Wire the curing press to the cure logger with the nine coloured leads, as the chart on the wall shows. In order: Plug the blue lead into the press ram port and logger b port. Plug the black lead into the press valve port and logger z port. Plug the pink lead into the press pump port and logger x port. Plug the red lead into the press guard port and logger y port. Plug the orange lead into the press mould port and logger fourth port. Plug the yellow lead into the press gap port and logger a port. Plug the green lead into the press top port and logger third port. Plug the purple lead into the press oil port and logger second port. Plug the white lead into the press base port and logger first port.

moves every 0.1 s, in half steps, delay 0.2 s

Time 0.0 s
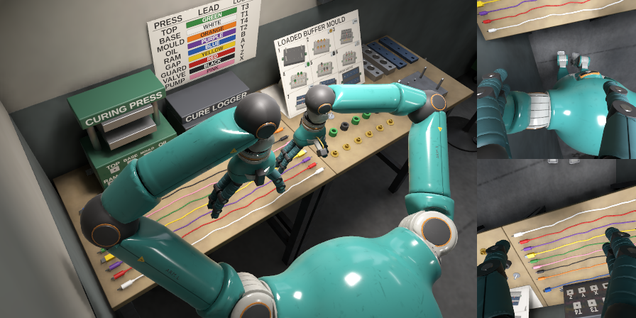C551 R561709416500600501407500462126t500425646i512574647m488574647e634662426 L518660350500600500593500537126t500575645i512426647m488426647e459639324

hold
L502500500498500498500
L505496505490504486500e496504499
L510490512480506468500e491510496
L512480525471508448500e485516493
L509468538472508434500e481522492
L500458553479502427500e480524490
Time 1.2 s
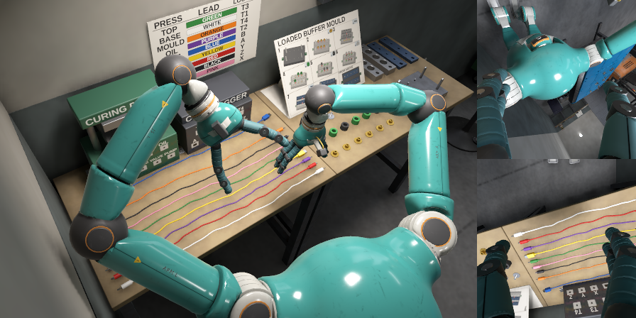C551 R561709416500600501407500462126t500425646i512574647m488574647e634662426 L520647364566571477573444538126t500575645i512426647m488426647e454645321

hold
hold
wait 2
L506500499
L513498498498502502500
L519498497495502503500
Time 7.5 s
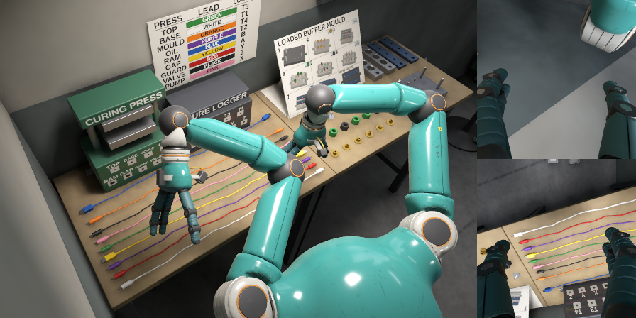C551 R561709416500600501407500462126t500425646i512574647m488574647e633662426 L475682343499564423561439449126t500575645i512426647m488426647e541679385

L434572624536538493500e483460495
L457564616536532493500e487464493
L478548595530524493500e491472494
L490528561519516496500e497482495
L497512526
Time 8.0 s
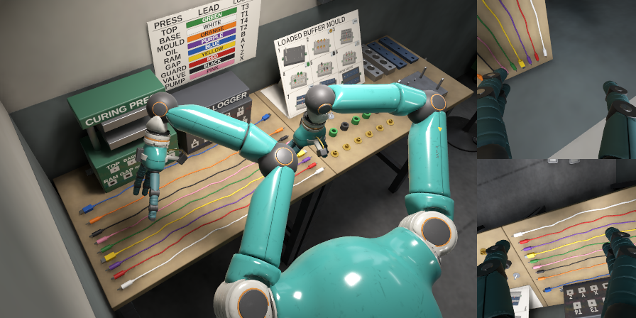C551 R561709417500600501407500462126t500425646i512574647m488574647e634662426 L457698372483581444538453420126t500575645i512426647m488426647e536671384

L499504506504502499500
hold
hold
B500500501
B504500509
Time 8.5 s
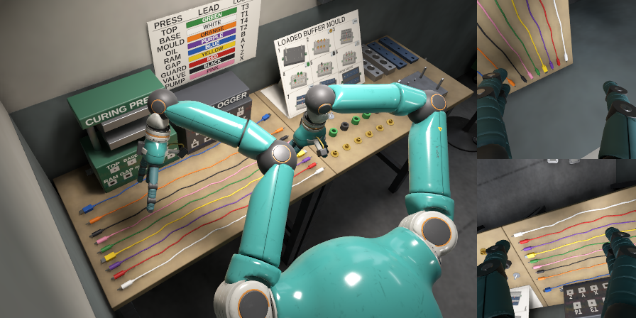C551 R561709416500600501407500462126t500425646i512574647m488574647e634662426 L456702380481586453531460414126t500575645i512426647m488426647e535669383

B510500526
B516501543
L497502504 B521501555
B522501557
B519501551
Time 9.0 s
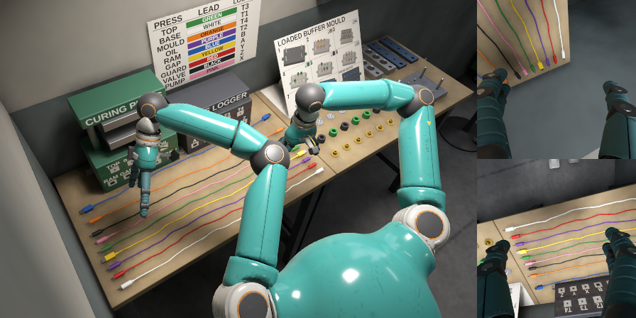C551 R552709418500600501410500456126t500425646i512574647m488574647e624662433 L450701374484586452537460416126t500575645i512426647m488426647e529669383

B514501538
B507500519
hold
hold
hold
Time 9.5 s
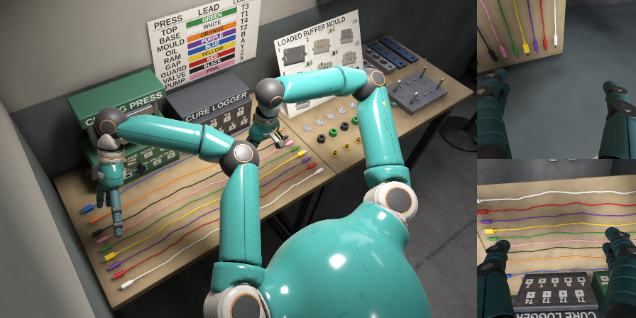C551 R530709420500600501418500442126t500425646i512574647m488574647e599662446 L436702361493586450550460423126t500575645i512426647m488426647e514669382

hold
hold
hold
hold
R504506513500508500500t500506500i500494500m500494500 L495508505504500501500t500493500i500507500m500507500
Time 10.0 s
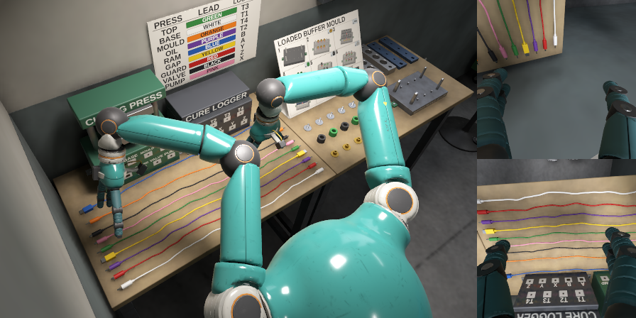C551 R531709420500600501418500443126t500425646i512574647m488574647e600662446 L437702361492586450550460423126t500575645i512426647m488426647e514669382

R508512530500516500500t500512500i500488500m500488500 L490516512508498500500t500488500i500512500m500512500
R512516545500524500500i500489500m500489500 L484522517510496500500t500488500i500512500m500512500
R514520554500530502500t500510499i500490499m500490499 L482526521512496500500t500491500i500511500m500511500
R517522560502536502500t500507500i500489500m500489500 L477532524516496501500t500493500i500511500m500511500
R519524563502538500500t500506500i500489500m500489500 L474536528518496501500t500495500i500511500m500511500
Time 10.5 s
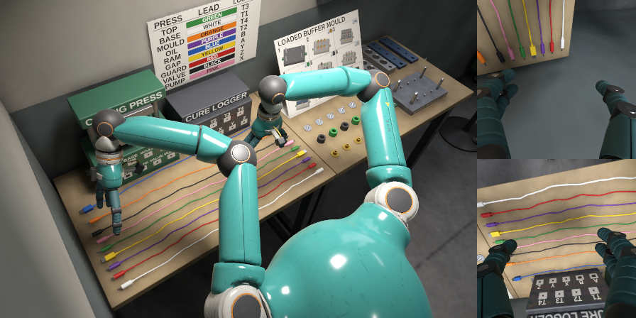C551 R533712427500600501411500454109t500436646i512562647m488562647e603664447 L435705364493589455551464422108t500563646i512438647m488438647e512669382

R516524564502538500500t500505500i500488500m500488500 L471540533520496502500t500495500i500511500m500511500
R516526564500540502500t500506500i500489500m500489500 L469544535522496500500t500494500i500511500m500511500e472498497
R518524565502540502500t500507500i500489500m500489500 L469546535524494501500t500492500i500511500m500511500
R519524563502540500500t500508500i500488500m500488500 L469544535524494501500t500491500i500511500m500511500
R517524562502538500500t500509500i500488500m500488500e518508501 L471546535522494500500t500491500i500512500m500512500
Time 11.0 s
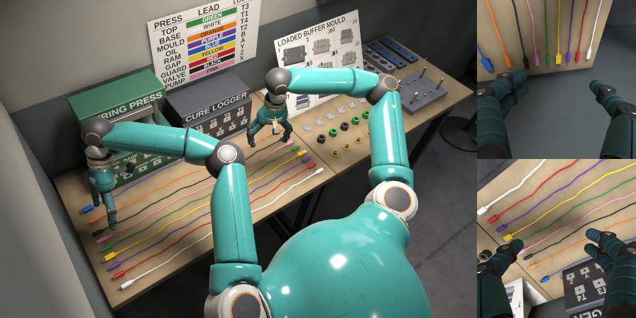C551 R538718444499600501401499488083t500446646i512546647m488546647e612668448 L427715373494596471555479419083t500555646i512454647m488454647e505670382

R517524562500538500500t500509500i500488500m500488500e516508501 L469546535522494502500t500491500i500512500m500512500
R518524565500538502500t500509500i500488500m500488500e516508501 L469544535522496502500t500491500i500512500m500512500
R518524565502540502500t500509500i500488500m500488500 L469542533520496502500t500491500i500513500m500513500
R518524565502540500500t500511500i500488500m500488500 L470538531516496501500t500489500i500513500m500513500
R516526564502538500500t500512500i500494500m500494500 L470538529512496500500t500488500i500506500m500506500
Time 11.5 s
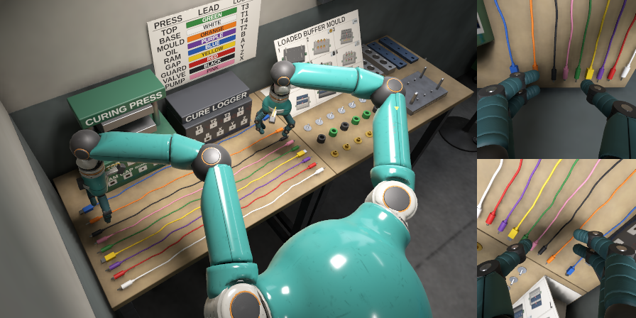C551 R543725461498600502403498524054t500458646i512529647m488529647e617671449 L419727383494599491559496419053t500541646i512471647m488471647e497672381

R515528568502538500500t500512500i500495500m500495500 L470534527510498500500t500487499i500505499m500505499
R513530572502536502500t500513500 L471532525t500487499
R502534574500528502500t500503499i500496499m500496499 L473528521504500501500t500497499i500504499m500504499
R492536574500520500500t500508497i500492497m500492497 L473528521t500494498i500508498m500508498
R483538568t500503499i500499499m500499499 L474524519t500498500i500499500m500499500
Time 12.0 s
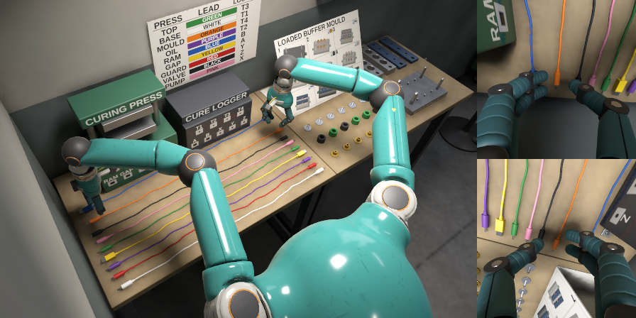C551 R547732479498600504417497556027t500476646i512519647m488519647e618675450 L411736390494600499561503421026t500524645i512481646m488481646e489677380

R479534559502504500500t500510498i500495499m500495499 L474524519t500492498i500503499m500503499
R477532557t500514496i500492498m500492498e449518502 L476522518t500500501i500497501m500497501
R478532553t500499501i500504501m500504501 L479520516t500498500i500502500m500502500
R479528545 L481516513t500492497i500507498m500507498
R485522534i500508502m500508502 L488512508t500498500i500501500m500501500
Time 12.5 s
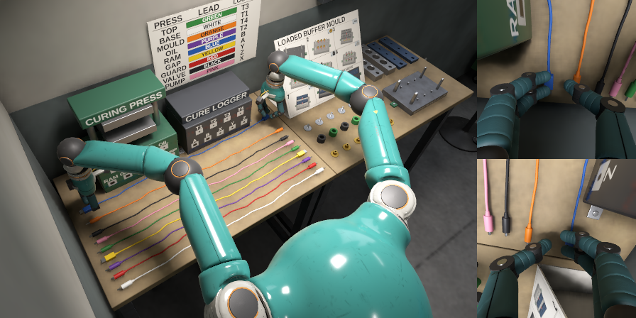C551 R542741497499600504421497561007t500487642i512511644m488511644e606681452 L404743395494600499561503421018t500519644i512484646m488484646e481682378

R492510519 L493506503t500501501i500497501m500497501
hold
Li500496501m500496501
hold
R500502500
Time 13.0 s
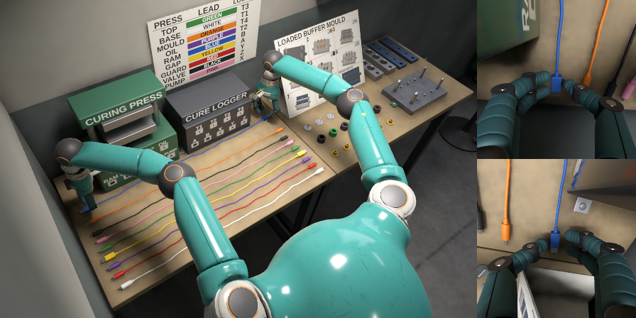C551 R540745503499600504421497561022t500480645i512519646m488519646e597685451 L402745397494600500561503421017t500518645i512483646m488483646e477685377

R502514502 L496510499500498500500
R502526502500498500500 L494520499500496500500
R502530502 L494524499
R500526500 L498520502
R500522500 L500516500
R500518500 L500514500
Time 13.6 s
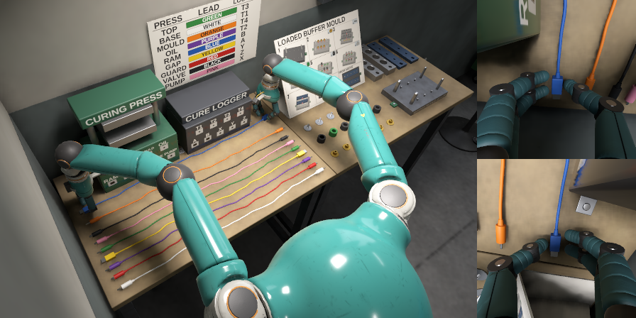C551 R540749503499600504420497560022t500480645i512519646m488519646e597687452 L401748397494600499562503422019t500519645i512482646m488482646e476686376

L500512500
Rt500500501 L500512500500500500500
Lt500501501
Li500500501
Rt500502501i500496500m500496500 Lt500498501i500503501m500504500
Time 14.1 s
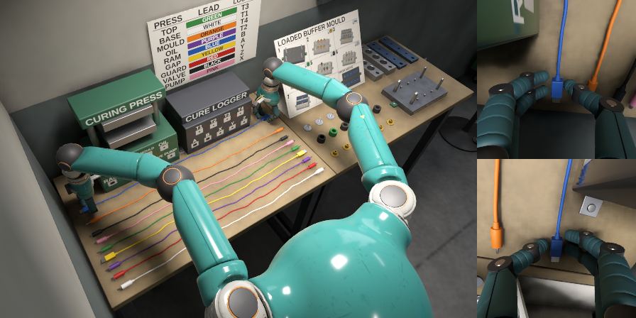C551 R540752503499600504420497560021t500481645i512519646m488519646e597688452 L401750397494600500562504422019t500518645i512482646m488482646e476688376

Rt500504500 Lt500497500i500504500
Ri500495500m500495500 Lt500496500i500505500m500505500
Rt500504500i500495500m500495500 Lt500495500i500505500m500505500
Rt500504500i500495500m500495500 Li500505500m500505500
Rt500504500i500495500m500495500 Lt500501500i500505500m500499500
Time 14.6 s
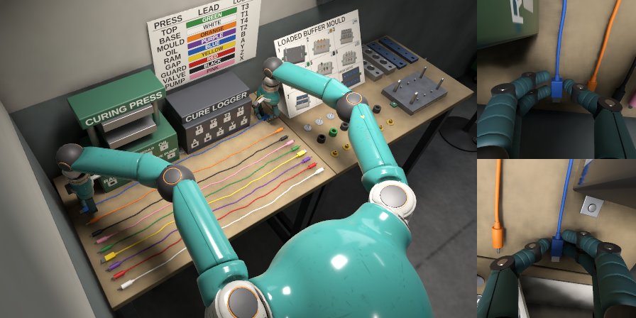C551 R541752503499600504420497560014t500483645i512514646m488514646e597688452 L401750397494600500562504422014t500517645i512485647m488486647e476687376

Rt500499500i500495500m500499500 Li500505500
Ri500495500m500501500 Li500505500m500499499
Rt500505498i500497498m500496498 Li500505500
Rt500513495i500493496m500491496 Li500505500
Rt500520492i500488494m500486494 Li500505500
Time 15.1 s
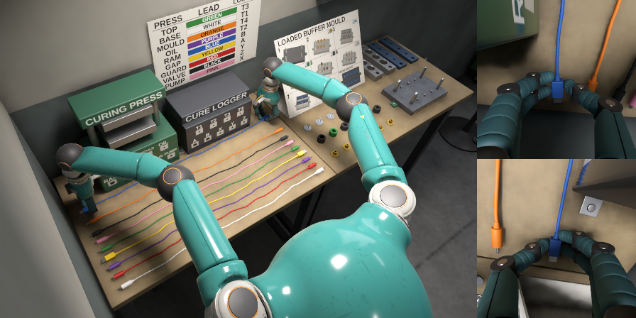C551 R540752503499600504420497560012t500482645i512510647m488512647e597688452 L401750397494600500562504422013t500518645i512489647m488486647e476687376

Rt500520492i500487494m500486494 Li500505500
Lt500493498i500505498m500504499
Lt500486494i500510495m500510496
R498506502 L500510498t500481491i500514492m500514494
R498494502 L500494500t500482492i500514494m500513495
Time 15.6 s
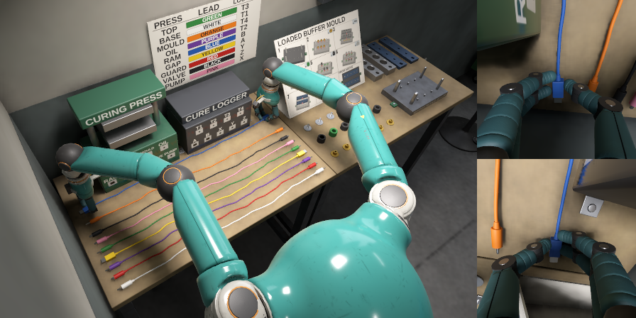C551 R540752503499600504420497560008t500485644i512510646m488511646e597688452 L401750397494600501562504422011t500517645i512492647m488487646e476687376

R498480500500498502500 L502478498498502500500i500514494
R499466485500494502500 L511464494500512500500
R498460467502486500500 L523462486500522500500
R497462451502478500500e533466500 L532466482500530500500e540462514
R496468438500472500500 L534472480500534500500
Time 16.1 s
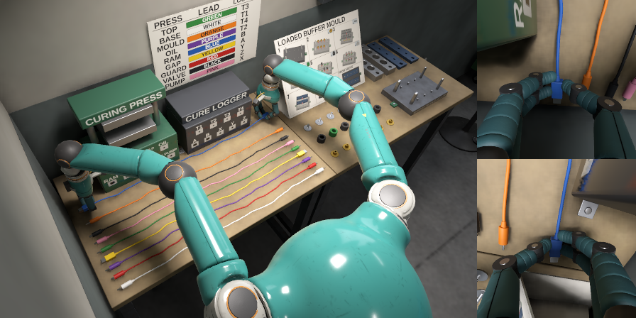C551 R540747501498600504418496558008t500486645i512510646m488511646e598687452 L402745396494600500558504418008t500515644i512492646m488488646e477685377

R493468429500470500500 L534476484498536500500
R491468429500468500500 L531478488498536500500
R484476434500468500500 L528484493500536500500
R478482443500468500500 L525490499500536500500
R473486450500468500500 L522494502498538500500
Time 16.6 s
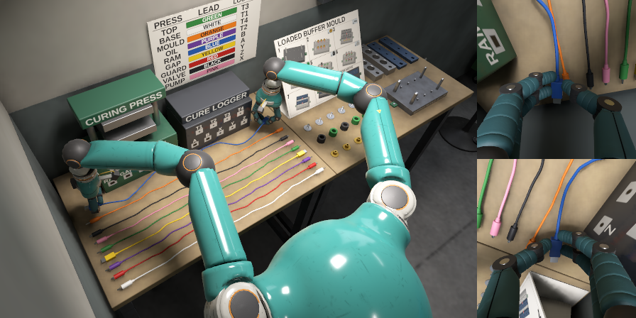C551 R538739484497600505406496534008t500486645i512510646m488511646e608679451 L411738392493600502529504404008t500515644i512492646m488488646e488677380

R467490457498468500500 L522494504498538500500
R462496462498468500500e470496498 L519496506500536500500
R458500465500466500500e464494497 L517498507500536500500
R457500469500466500500 L517500509500538500500
R459502472500468500500 L514500511500536500500
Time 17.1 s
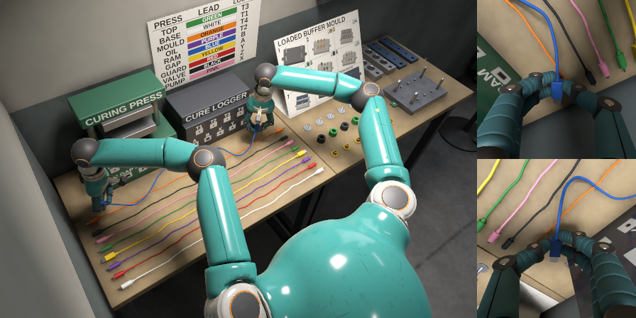C551 R529736471496600503400496505008t500486645i512510646m488511646e605678451 L417736393493600504495504400008t500515644i512492646m488488646e494674381

R456504473500468500500 L514500513500536500500
R456502473502468500500 L514502513500538500500
R456502473502468500500 L514502513500538500500e506490499
R457502471500468502500 L514502513500536500500e509486498
R457502471500468502500 L514502513500536500500e506492499
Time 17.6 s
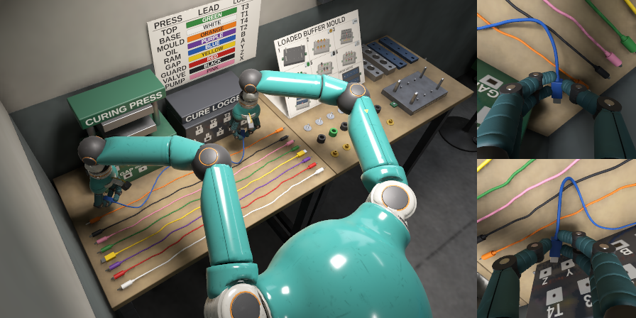C551 R518736464495600503403496474008t500486645i512510646m488511646e595678450 L421737396494600506461503408008t500515644i512492646m488488646e497672381

R459502472502468500500 L514502513500536500500
R457502471502468500500 L512504512500534498500
R454502473500468500500 L510504512500532500500
R456506475500470500500e458504486 L508508514500530500500
R461510480500472500500e462500487 L507510516500528500500
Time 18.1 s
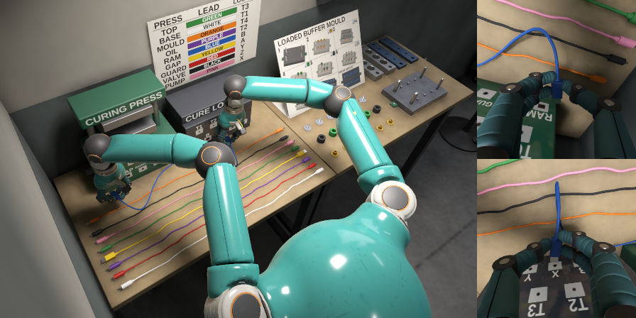C551 R506737456494600502416496447008t500486645i512510646m488511646e584680448 L424737399496600507433503426008t500515644i512492646m488488646e499670381

R467518494502476502500 L503516517500526500500
R470528508502482502500 L496524520500522500500
R479530516500488500500 L492526521500516500500
R487524514500492500500 L488526518500510500500
R494514509 L492516509
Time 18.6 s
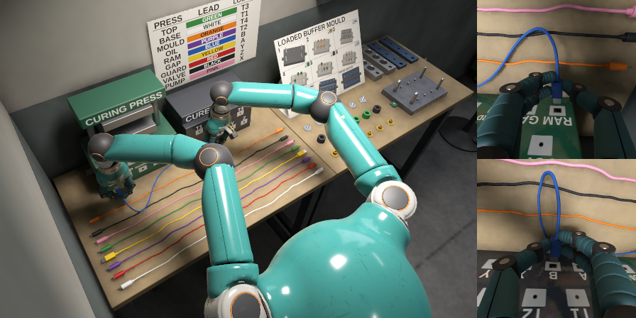C551 R496741455494600501429497429008t500486645i512510646m488511646e574682444 L425741404497600508418502443008t500515644i512492646m488488646e498672381

hold
hold
hold
R497500507496502499500 L495496503503500496500
R493500515492504500500 L491490504503502494500
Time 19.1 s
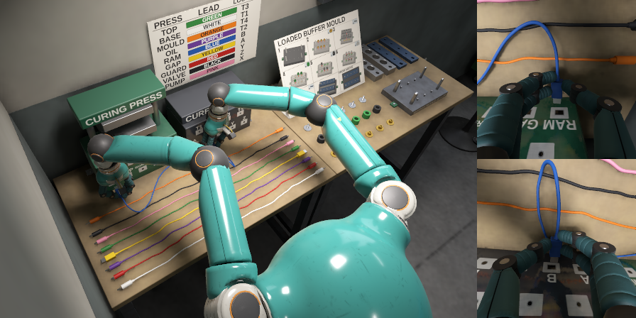C551 R495744456494600501431497428008t500486645i512510646m488511646e572684443 L423744405497600508416502446008t500515644i512492646m488488646e496674382

R493500513 L489490506505502493500
R494500509 L489490506505502493500
R495500507 L491494504
R495500507 L498498502
R497500506
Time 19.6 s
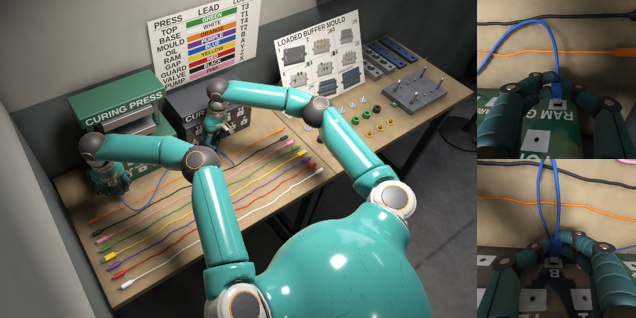C551 R494744459494600498430494429008t500486645i512510646m488511646e570686442 L421742407503599511415508447008t500515644i512492646m488488646e491673380

R497500506
hold
hold
hold
R495502507
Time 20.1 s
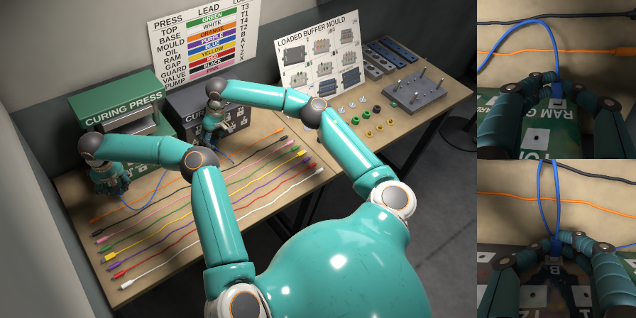C551 R493744460494600498430494429008t500486645i512510646m488511646e568686442 L421741407503599511415508447008t500515644i512492646m488488646e490673380

R492502511 L498502500498498500500
R490502512 L498502502
R489502514 L495502503
R489500516 L495500505
R488500520 L495502507
L495502507
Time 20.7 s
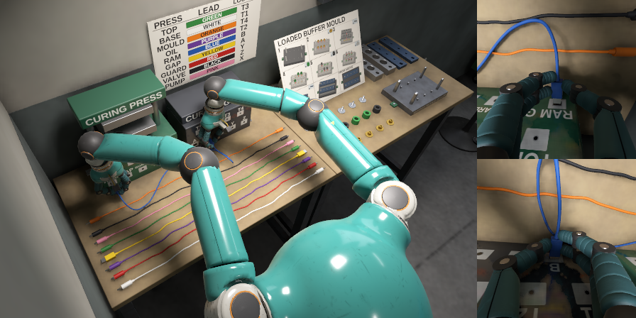C551 R492744461494600497430494429008t500486645i512510646m488511646e566687440 L421742407503599511416508447008t500515644i512492646m488488646e490674380

L495502507
hold
hold
hold
R494502509 L494502509
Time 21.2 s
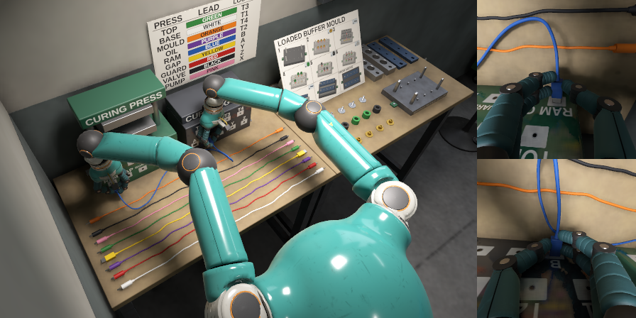C551 R491744462495600497430494429008t500486645i512510646m488511646e564687439 L420742408503599510416508446008t500515644i512492646m488488646e489675379

R497502506 L491502515
R500502502 L489502516
R500502498 L489502516
R500502498 L486500518502500502500
R500502498t500515494i500489496m500487495 L486500520
Rt500516492i500488494m500486494 L489500516
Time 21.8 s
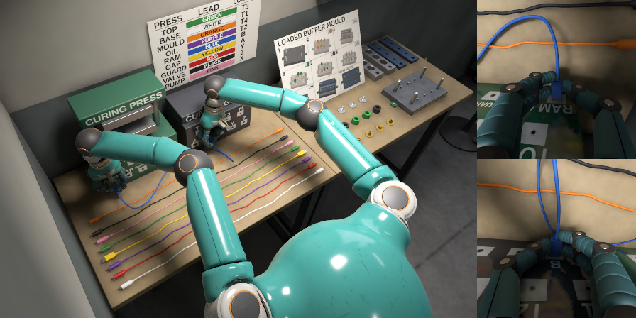C551 R491744462494600498430494429008t500486645i512510646m488512646e566687440 L419742409504599510416508446008t500515644i512492646m488487646e487676379

R500502498t500517492i500487494m500485494
Rt500518492
hold
hold
Rt500516493i500489495m500487494 L492502509
Rt500508497i500497498m500494497 L495502505
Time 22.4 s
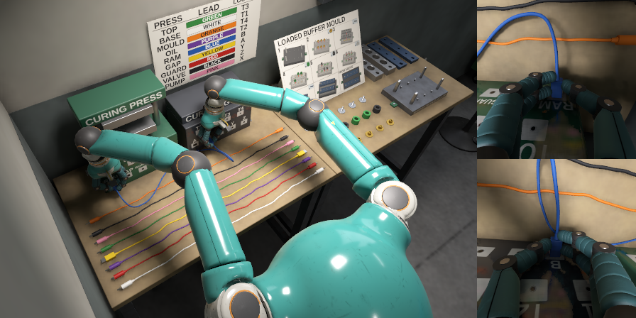C551 R492744462493600498430494429008t500486645i512509646m488512647e566687440 L419742410504599509416508446008t500514644i512492646m488487646e485676379

Rt500499500i500505500m500503499 L498502502
Rt500495501i500508501m500506500 L500502500
Rt500495501i500508501m500506500 L500502500
Rt500495501 L500502498
Rt500498500i500502500m500502500
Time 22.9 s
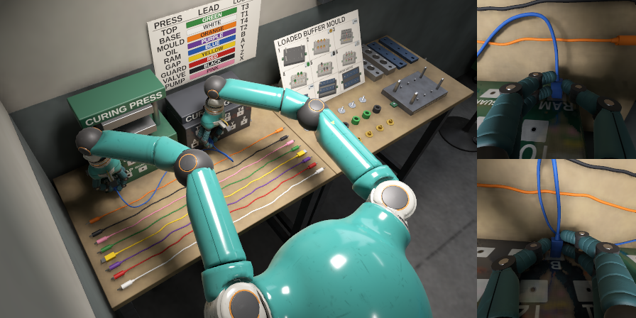C551 R492744462494600498430494429015t500483645i512515646m488515646e566687441 L419742410503599510416508446008t500515644i512492646m488488646e487675379

hold
Rt500501500
hold
Lt500484493
Lt500489495i500509496m500509496
Lt500498499i500498499m500501499
Lt500504501i500491500m500495500
Lt500504502i500490501m500495501
Lt500505502i500490501m500495501
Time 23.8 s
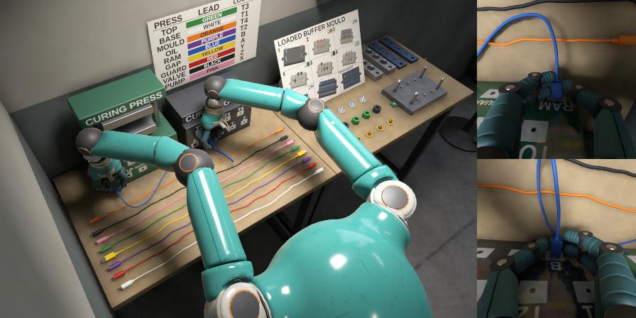C551 R492744462494600498430494429020t500481646i512518646m488518646e566687441 L419742410502599511416508446010t500515644i512490646m488486646e487675379

R500498500 L502496500t500502501i500496501
R502482498500502500500 L502480498i500499500m500499500
R507464493500504500500 L503464493500498500500
R525462488500512500500 L508464479500488500500
R541472488500524498500e551472522 L512472468498478500500
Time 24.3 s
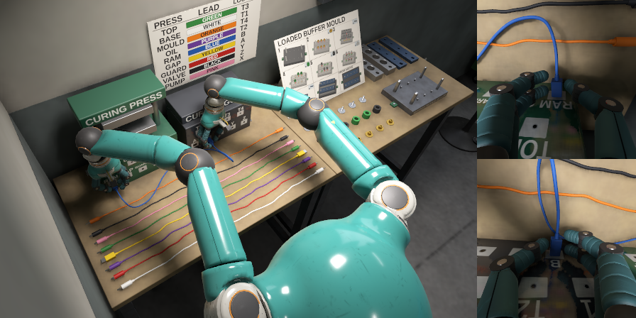C551 R492741461494600498429494430020t500481646i512518646m488518646e567686441 L419739409502599511416508446021t500519646i512481647m488481647e488675379

R554482492498532498500 L511482461496470499500
R558488495498536498500 L507488463496466499500
R557494501498538498500 L500494467498464500500e512490500
R553496508498540498500 L497496475498462500500e506492499
R550498516498540498500 L494498478496462499500e502500500
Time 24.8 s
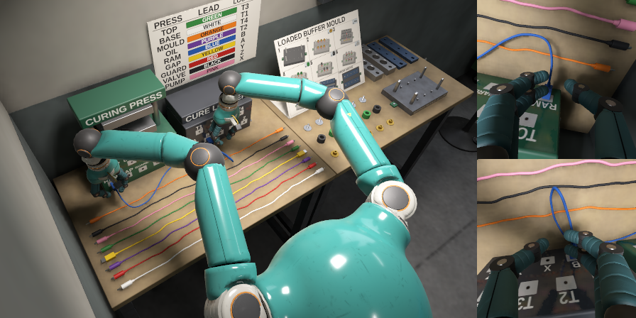C551 R504736459494600499414495450020t500481646i512518646m488518646e579680446 L421734401501600509431507428021t500519646i512482647m488482647e493670379

R549500520498538498500 L492500480496464499500e502504500
R547502521500538498500 L491500482498464500500e500502500
R545502519500538498500 L491500482498464500500
R545500519498538498500 L491500484496464499500
R547502521499538496500 L491502484496462499500
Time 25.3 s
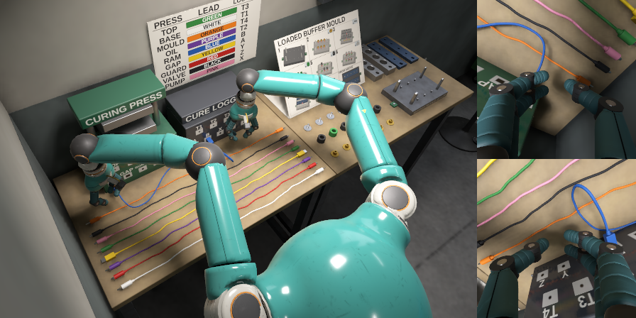C551 R519735464495600501401495488020t500481646i512518646m488518646e595678450 L419733394499600507463506407021t500519646i512482647m488482647e494669379

R547502521499538496500 L491502484498462500500
R545500519500538498500 L491502484498464500500
R545500519500538498500 L491502484498466500500
R545500521500538498500e537488499 L490502486498466500500
R545502519498538498500 L490504486498466500500
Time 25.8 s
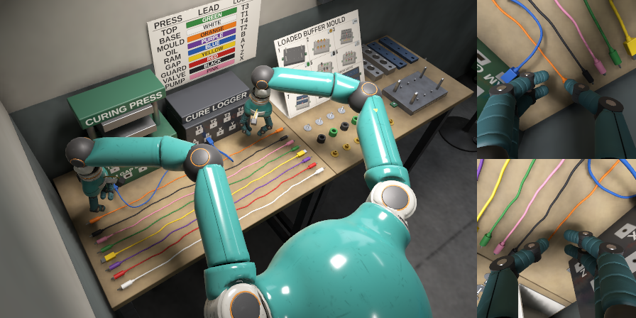C551 R530736468497600502402497520020t500481646i512518646m488518646e603677451 L417733391498600505493505400021t500519646i512482647m488482647e492671380

R547500519498538498500 L491504484496468501500
R547504519500536498500 L491506482496468501500
R545504519500536498500 L493506484498470500500
R541508518500534498500 L491508482498470500500
R540512516500532498500 L492510480498472500500
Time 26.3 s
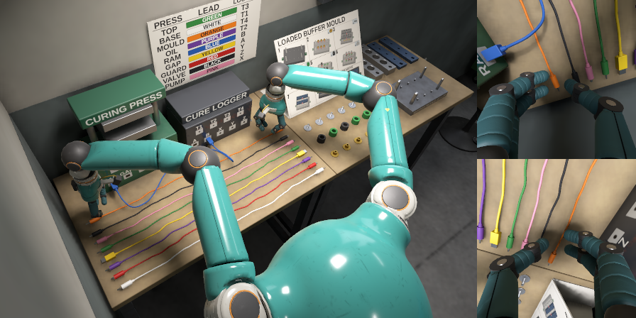C551 R544736474500600502416499555020t500481646i512518646m488518646e615676450 L414735386497600502526502404021t500519646i512482647m488482647e490674380

R536516513500528500500 L492512478498474500500e490504498
R535520511498526500500 L492514476498476500500e493500497
R533524508498524498500 L493522472500476500500
R529526508500524498500 L493526470500478500500
R523518506500520500500e517498497 L494520477498482500500
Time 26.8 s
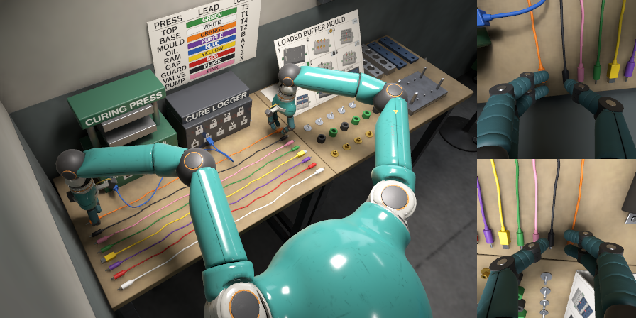C551 R553741477501600501432500574020t500481646i512518646m488518646e621677450 L412738380498600500547501412021t500519646i512482647m488482647e488675379

R519516506500514500500 L497516481498486500500
R509508504 L498510489
R504506501500502498500
hold
R498500500500500500500
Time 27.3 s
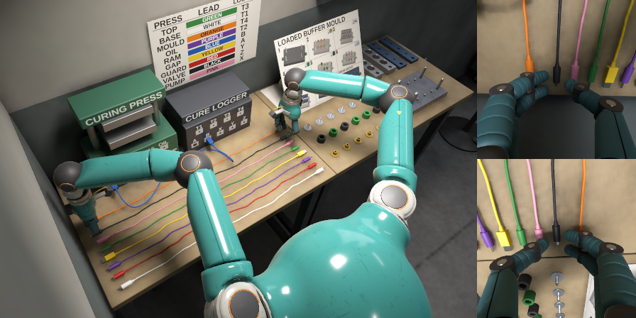C551 R558744478502600501442500582020t500481646i512518646m488518646e625678449 L411742375498600499558500418021t500519646i512482647m488482647e487677379

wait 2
R500514500500502500500t500503499i500499500m500499500 L502514502500498500500t500496499i500502500m500502500
R500528500t500509497i500494498m500494498 L502528502t500491497i500506498m500506498
R498532500500502500500t500504498i500498499m500498499 L502532502500498500500t500496498i500503499m500503499
R498526500t500509497i500493498m500493498 L500526500t500501500i500501500m500501500
R500522498t500496502i500502501m500501501 L500522500i500498501
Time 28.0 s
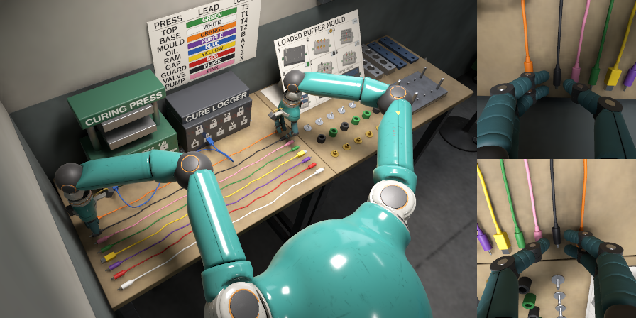C551 R558747478502600501443500582016t500484645i512517646m488517646e625679450 L411745376498600499558500419015t500516645i512483646m488483646e487679380

R500516500 L500518500
R500510500 L502512500
Rt500497501
Rt500497501
Ri500501501
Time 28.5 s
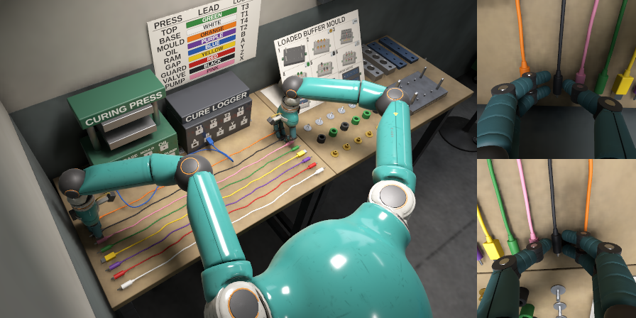C551 R557752478502600501444500583014t500485645i512515646m488515646e624681450 L411750376498600499559500419015t500517645i512484646m488484646e486682380

Rt500496501 Li500499501m500499500
R502500500
R502496500t500496501
hold
R502500502t500501500 Li500499502
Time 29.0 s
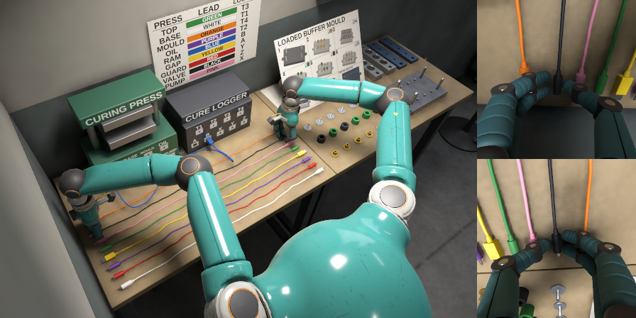C551 R557752478502600501444500583016t500483645i512516646m488516646e625681450 L411750376498600499559501419015t500517645i512484646m488484646e486682380

R502504502
R500506500
Li500498501
Li500498501
hold
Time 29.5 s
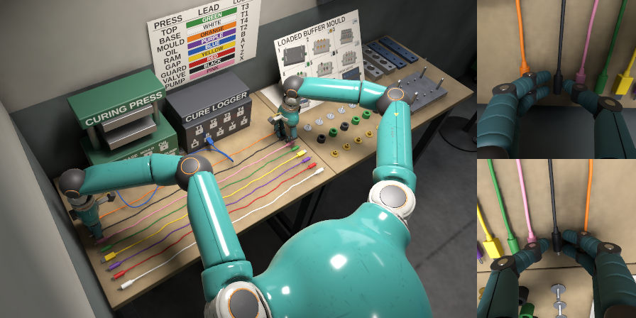C551 R558752478502600501444500583017t500482646i512516647m488516646e625681450 L411750376498600499559501419016t500517645i512484647m488484646e486681380

hold
hold
Rt500501500 Li500497501
hold
Rt500501499
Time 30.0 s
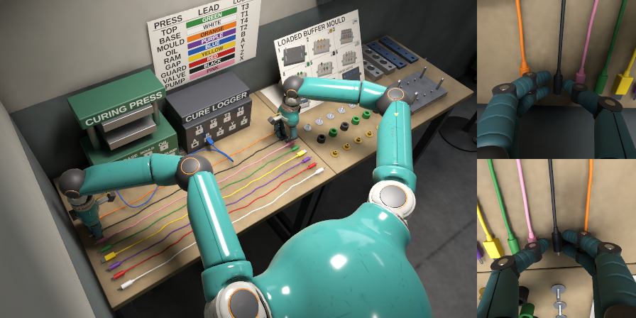C551 R558752478502600501444500583017t500482646i512516647m488516646e625681450 L411750376498600499559501419016t500517645i512484647m488484646e486681380

hold
hold
R500504500
Rt500499501
hold
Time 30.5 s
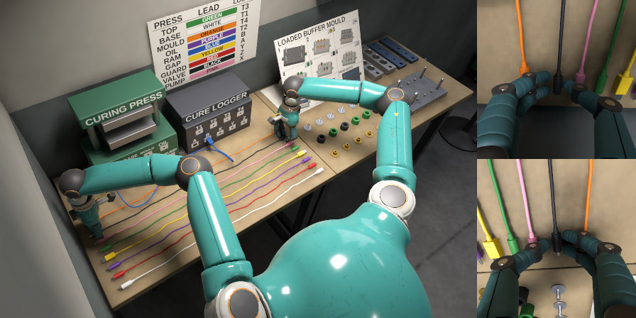C551 R558752478501600502444500583016t500483645i512516647m488516646e625681450 L411750376498600499559501419016t500517645i512484646m488484646e486681380

Rt500504500i500495500m500496500 Lt500496501i500504501m500504501
R500502500t500505500 L500504500i500504500m500504500
Rt500505500m500496500 L500502500t500496500i500505500m500505500
R500500500t500505500i500495500m500495500 Lt500494500i500506500m500506500
R500496498t500501500i500499500m500499500 L502498498t500499500i500503500m500501500
